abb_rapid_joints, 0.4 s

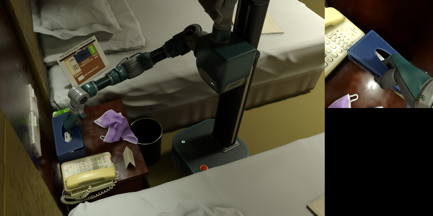R joints 58 24 -45 58 42 -78 26, 691 -187 76, -28 5 -96, 95 -10 -29, 2, tips 16 35 123, 22 54 124, 4 50 123, -12 50 120, -27 64 108. Torso joints 441. Base. Camera 791 814 1212, -34 -60 -72, -87 49 -1
MoveAbsJ [58.2,24.2,-44.9,58.1,41.5,-78.3,26.2], vmax, fine, tool0;
g_MoveTo 1.5;
Set_thumb [15.6,35.4,123.0];
Set_index [21.5,53.8,123.5];
Set_middle [4.2,50.1,123.1];
Set_ring [-11.5,49.7,119.6];
Set_little [-27.4,64.1,108.5];
Set_torso [441.0];
Set_base [0.0,0.0,0.0];

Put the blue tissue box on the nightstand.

MoveAbsJ [56.5,23.5,-45.1,56.1,40.4,-74.7,25.8], vmax, fine, tool0;
g_MoveTo 0.0;
Set_thumb [15.2,67.8,106.8];
Set_index [20.6,47.9,121.3];
Set_middle [5.5,33.4,111.5];
Set_ring [-11.5,49.5,119.5];
Set_little [-27.9,63.3,108.3];
Set_base [-0.1,0.1,0.0];
